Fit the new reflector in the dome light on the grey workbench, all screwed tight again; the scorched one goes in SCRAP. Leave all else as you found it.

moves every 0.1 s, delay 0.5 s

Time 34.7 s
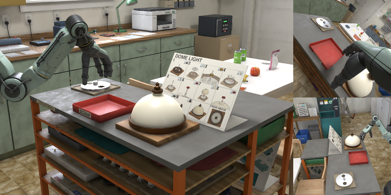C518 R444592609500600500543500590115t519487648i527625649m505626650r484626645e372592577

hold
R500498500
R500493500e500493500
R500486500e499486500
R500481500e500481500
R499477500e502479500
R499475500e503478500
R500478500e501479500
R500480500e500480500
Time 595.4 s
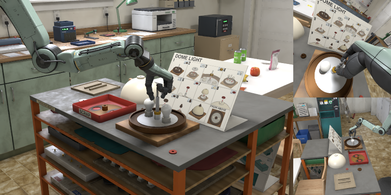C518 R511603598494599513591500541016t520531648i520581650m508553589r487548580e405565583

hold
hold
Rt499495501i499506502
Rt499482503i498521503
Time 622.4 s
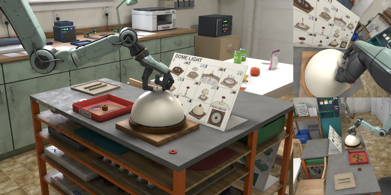C518 R511605599497600499600503508021t522529629i523583631m508554576r486551568e400568589

R499502499
R499503499
R499504500
R500504500
R500504500
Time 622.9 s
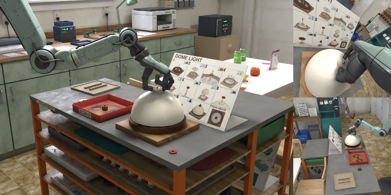C518 R511605599497600499600503508021t522529629i523583631m508554575r486552567e400568589

R500503500
R500503500
R500503500
R499501500
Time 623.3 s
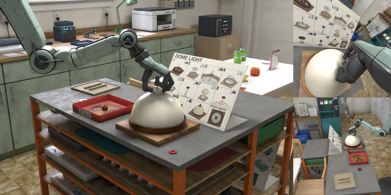C518 R511607598497600499600503508021t522529629i523583631m508554575r486552567e399568589

hold
hold
R500500500t500512496i502487495
R500499500t500504499i501495499
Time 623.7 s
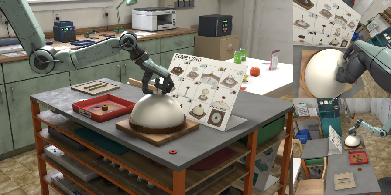C518 R511609598497600499600503508021t522529629i523583630m508554575r486552567e399568589

R500498500t500499500i500500501
Ri500501500
Rt500499499
Rt500499499i500501499
Rt500497499i500503499
Rt499493503i499507501m500499504r500498503
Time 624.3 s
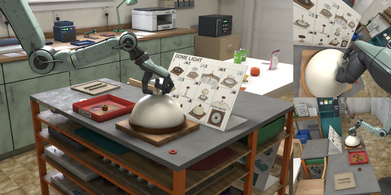C518 R511609598497600499600503508022t522528629i523584631m508554575r486552567e399568589

Rt498493505i498507504m500499507r500497507
Rt499496504m500501508r500497508
Rm500500507r500498508
Rm500500507
Ri500499500r500500504
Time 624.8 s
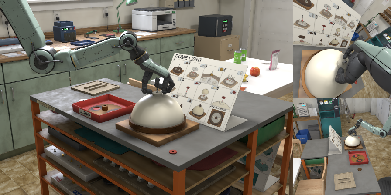C518 R511609598497600499600503508030t521522630i522590631m508553577r487551569e399568589

Rm500500504
hold
hold
R500485499t501504496i501497496
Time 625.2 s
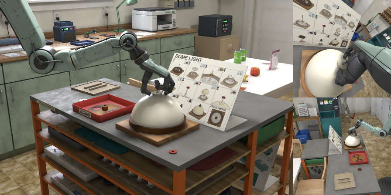C518 R511609598497600499600503508034t520520633i521593635m508553586r487548578e399568589

R501472496t501505496i501495496
R504477481500502500500
R507491466500503500500t501502499i501497499
R509509460500503500500t501501499
R509524459500503500500
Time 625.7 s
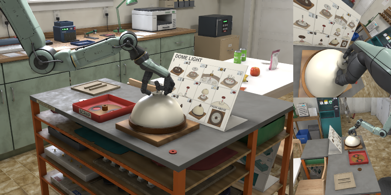C518 R511608598497600499600503508033t521520633i521592635m508553590r487548580e399568589

R509531458500504499500
R509531459500504499500t500503500i500497499m500500499r500500499
R508530460500504499500t500501500i500499500m500499500r500500501
R508530459500504498500r500500501
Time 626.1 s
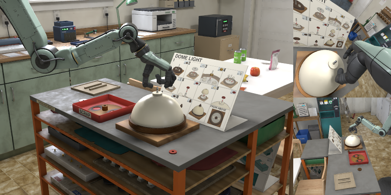C518 R513600588498600499600502505026t522525629i522587631m508553590r487548580e403566585

R509531458500503498500r500500501
R509531459500503499500
R509530459499504499500r500500499
R508530462499504498500
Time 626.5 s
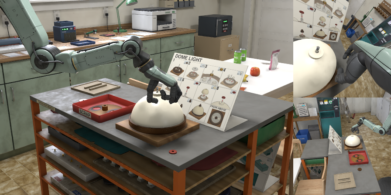C518 R518616568497600500600503499023t522527628i523585630m508553589r487548579e405565579

R505528473
R502524485499502499500
R501513494
hold
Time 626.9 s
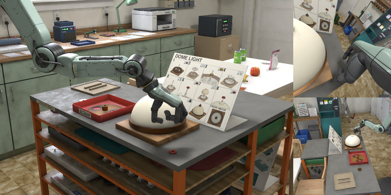C518 R522629549498600501600502493023t522527628i523585630m508552590r487548580e411561572

R500500501
hold
hold
hold
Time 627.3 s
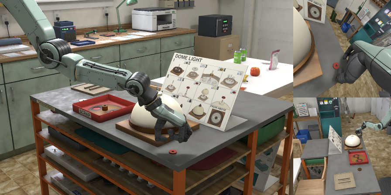C518 R524639540499600501600501490023t522527628i523585630m508552590r487548580e416557567

hold
hold
hold
R501500500
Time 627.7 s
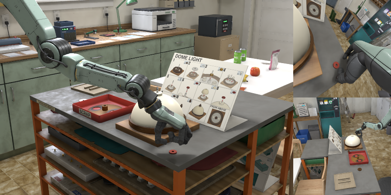C518 R524639541500600500600500490023t522527628i523585630m508552590r487548580e416557568

hold
hold
hold
R500509505
R501518509
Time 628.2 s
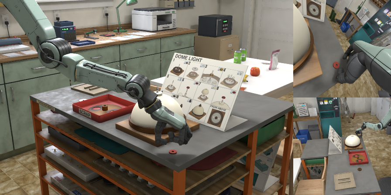C518 R524639541500600500600500490023t522527628i523585630m508552590r487548579e416557568

R501520507
R501517504t500501500i500498500
R501510502t500505500i500496500
R500504500t500502500i500499500
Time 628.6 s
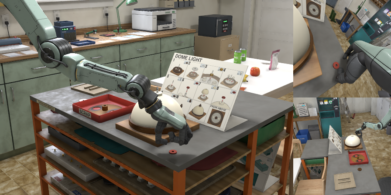C518 R524642542500600500600500490023t522527628i523585630m508552590r487548579e417557568

R499502500t500503499i500497499m500500499r500500499
Rt500506498i501494498m500500496r500500497
Rt501510498i502490497r500500496
Rt501508498i501493498m500500496
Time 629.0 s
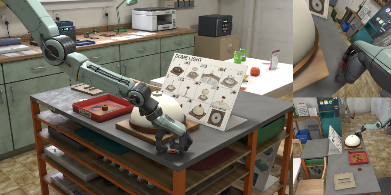C518 R525648544500600500600500490021t522528628i523584630m508552590r487548579e420554567

Rt501507499i501494499m500500496r500500497
Rt501507498i501493498m500500496r500500497
Rt500508498i501492498m500500496r500500497
Rt500509497i501490497m500500496r500501497
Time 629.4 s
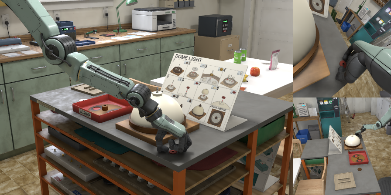C518 R524649544500600500600500490011t522534627i524577628m508552587r487549577e421554567

Rt500510497m500500496r500501497
Ri502490496m500500496r500501497
R500499500i502490496m500501497r500501497
R500487500
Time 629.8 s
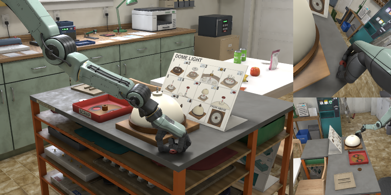C518 R524648544500600500600500490009t523536628i524577629m508552581r487549573e421554567

R500472500t501511495i502489495m500502499r500501498
R498463504
R497460508
R497460514500499500500
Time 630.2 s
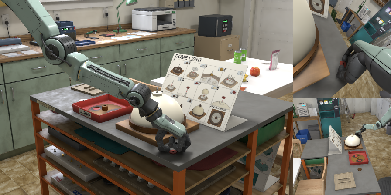C518 R524648544500600500600500490009t522536629i524576630m508552577r487550569e420554567

R496459523500497500500
R493461532500496501500
R491466540500496501500
R490471545501496501500
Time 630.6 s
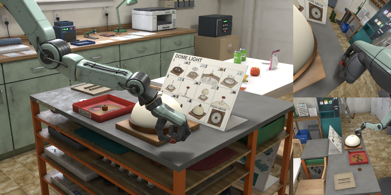C518 R524631546501600500600499490010t523536629i524576630m508554576r486551568e413560571

R489475547501496501500
R489477548501495501500
R489477549500495501500
R489477549500495501500
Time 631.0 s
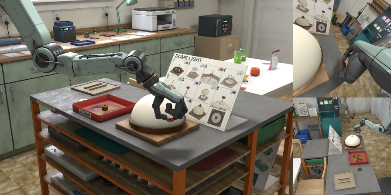C518 R520615561501600499600499496010t523536629i524576630m508554576r486551568e407564577

R489477548501496501500
R490481543501496501500
R492492533
R495501520501498501500
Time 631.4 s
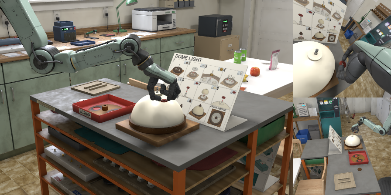C518 R515604582501600499600499502010t523536629i524576630m508554576r486551568e402567583

R499502509
hold
hold
hold
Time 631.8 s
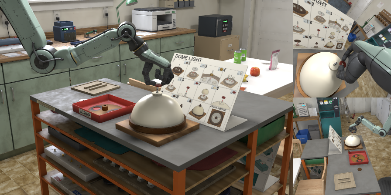C518 R511598599500600500600500507010t523536629i524576630m508554576r486551568e400568589

hold
hold
hold
hold
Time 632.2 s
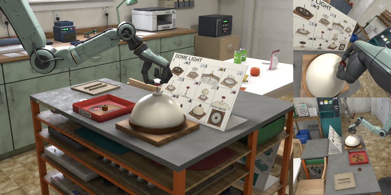C518 R511598600500600500600500508010t523536629i524576630m508554576r486551568e400568589

R500503500
R500505500
R500505500
R500505500
R499506500
R499506500
R500505500
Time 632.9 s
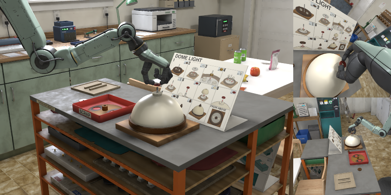C518 R511600600500600500600500508010t523536629i524576630m508554576r486551568e399568589

R500505500
R500505500
R500506500
R500506500
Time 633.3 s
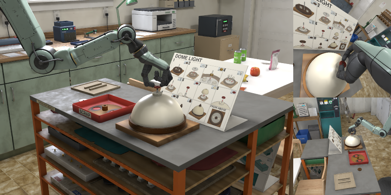C518 R511602600500600500600500508010t523536629i524576630m508554576r486551568e399568589

R500505500
R499505500
R499504500
hold
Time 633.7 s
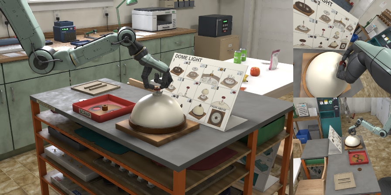C518 R511604600499600500600501508010t522536629i524576630m508554576r486551568e398568589

hold
Rt501510496i501491496r500501500
Rt500504498i500496498
Rt500499500i501500500r500499500
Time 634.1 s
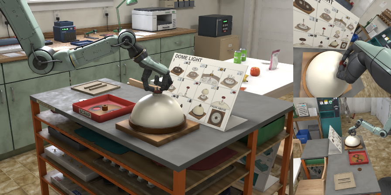C518 R511606600500600500600500508010t522536629i524576630m508554576r486551568e398568589

R500501500i500501500r500499500
hold
Rt500498500i499502500
Rt500497500i500503500
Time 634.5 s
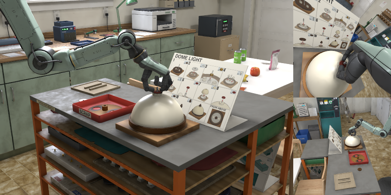C518 R511606600500600500600500508010t522536629i524576630m508554576r486552567e398568589

Rt500493501i499507500m500499503r500499502
Rt500493501i499510500m500499507r500499506
Rt500495500i498510500r500500508
Ri499504500m500500507r500499507
Ri500499500m500500506r500499506
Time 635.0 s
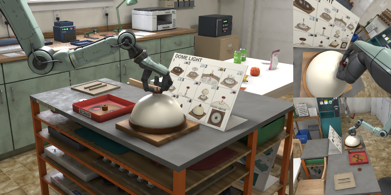C518 R511607600500600500600500508013t522534628i524578630m508554576r487550568e398568589

Rm500499506r500499504
hold
hold
R499485501t500497500i500503500r500500501
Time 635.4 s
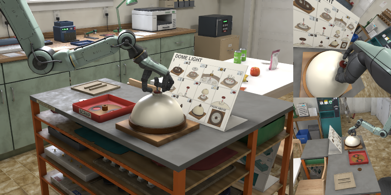C518 R511607600500600500600500508024t522527629i522588630m508553582r487550574e398568589

R497471503t499493504i499506504
R487470512t498493505i498506505
R476477522
R468493529
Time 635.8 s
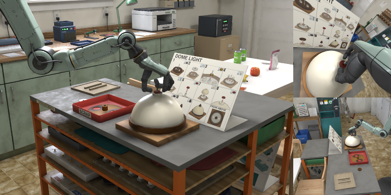C518 R511607600500600500600500508023t522527629i523586630m508552589r487549579e398568589

R465509533
R464516534
R465517533500500500500
R465517532
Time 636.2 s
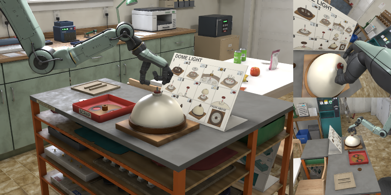C518 R507596603500600500600500508033t521521633i521592634m508552589r487549580e395569590

R464517533
R464517533
R465517533
R465517533
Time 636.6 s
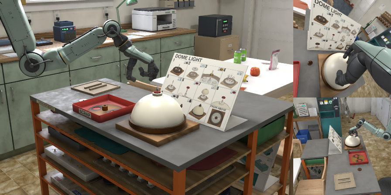C518 R491599618500600500600500507034t520520634i521593635m508552589r487549580e381573592

R465517532
R465517532
R465517532
R465516533
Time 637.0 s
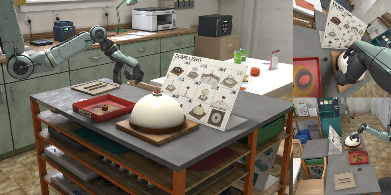C518 R473608634501600500600500507034t520520634i521593635m508552589r487549580e369574591

R465517533
R465517533
R465517532
R465516533
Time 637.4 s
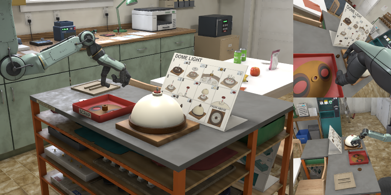C518 R459615647501600500600499507034t520520634i521593635m508552589r487549580e363574587

R465516533
R465517533500500501500
R465517533
R465516532
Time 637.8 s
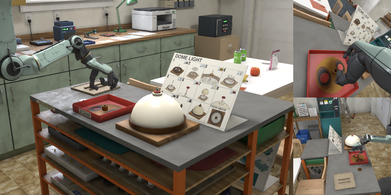C518 R441623663501600500600499507034t520520634i521593635m508552589r487549580e362574586

R467516530
R477518522
R488518512
R495511504
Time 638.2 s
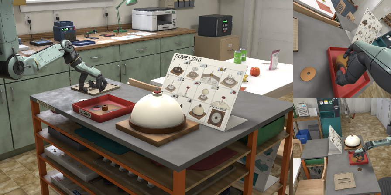C518 R426631678501600499600499507034t520520634i521593635m508552589r487549580e365574592

R499503501501500501500
hold
hold
hold
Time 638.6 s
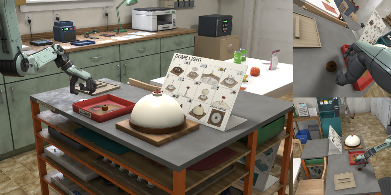C518 R415638688501600499600499507034t520520634i521593635m508552589r487549580e365574598

R500500500
hold
hold
R500507505
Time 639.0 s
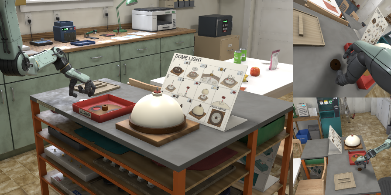C518 R414639688500600500600500507034t520520634i521593635m508552589r487549580e365574598

R500515509
R500517508
R500515504t501502497i500499497
R500511502t502505495i501496495
R500508500t501504499i501497499r500500499
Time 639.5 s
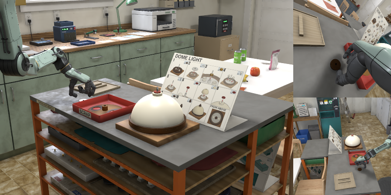C518 R414641689500600500600500507034t520520634i521593635m508552589r487549580e366574599

R500505499t500500499i500499498r500499500
Rt500501500
Rt500502500i501496498m500500499r500500499
Rt500507499i501491497m500500496r500500497
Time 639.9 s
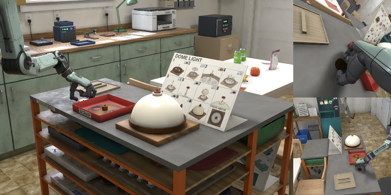C518 R414647692500600500600500507032t521521632i521592634m508552589r487549580e366573603

Rt501510498i502488497r500500496
Rt501510497i501491497m500500496r500500496
Rt502512496i502490497m500500496r500500496
Rm500500496r500500497
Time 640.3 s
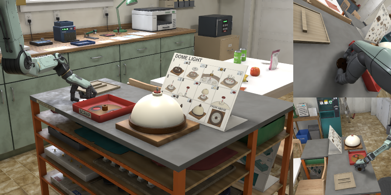C518 R414648692500600500600500507028t522524630i522589630m508552589r487548579e366573603

Rm500500496r500501497
Rm500500496r500501497
hold
R501493499m500500497r500501497
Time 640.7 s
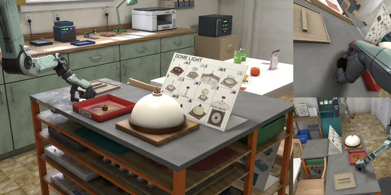C518 R414648692500600500600500507025t522525629i523585629m508552585r487548575e366573603

R501478498
R506465494m500501498r500501498
R515459485
R524463476m500502498r500502499
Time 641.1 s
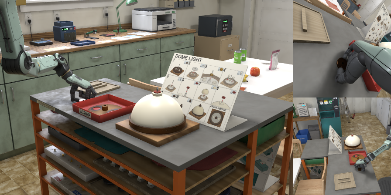C518 R414648692500600500600500507024t522525629i523585629m508552579r487549571e366573603

R532473469
R536480465
R537482465
R537483465
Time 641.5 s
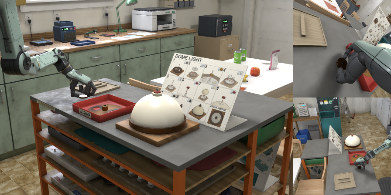C518 R418635688500600500600500507025t522526629i523585630m508553577r487550568e366574598

R537483464
R537483464
R537483465
R537483465
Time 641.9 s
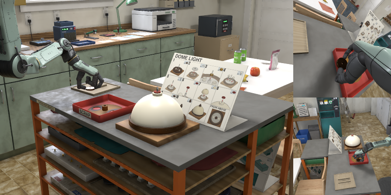C518 R433624674499600500600501507025t522526629i523585630m508555575r487552568e364574590

R537482465
R537482464
R537482464
R536483465499500499500
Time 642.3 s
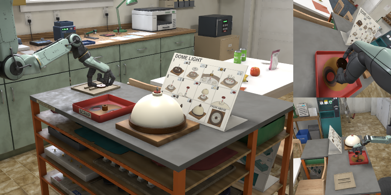C518 R447618660499600501600501507025t522526629i523585630m508555575r487552568e363574588

R537483465
R537482465
R537482465
R537483465
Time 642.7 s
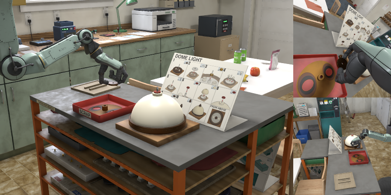C518 R466609642499600501600501507025t522526629i523585630m508555575r487552568e367574590

R537483465
R536482465
R536482465
R536486465
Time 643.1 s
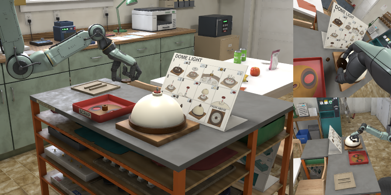C518 R483601626500600500600500508025t522526629i523585630m508555575r487552568e377573592

R536493465
R528505473
R514519487
R503520497
